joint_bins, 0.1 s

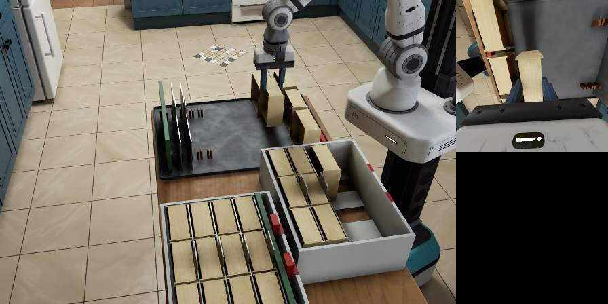R joints 19 11 121 0 48 -87, 452 -135 157, 1 0 -100, 93 -38 1, 39. Torso joints 504. Base. Camera 1212 848 876, -41 -67 -62, -85 53 0

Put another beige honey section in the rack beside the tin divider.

127 123 121 128 140 129 77 128 128 128 128
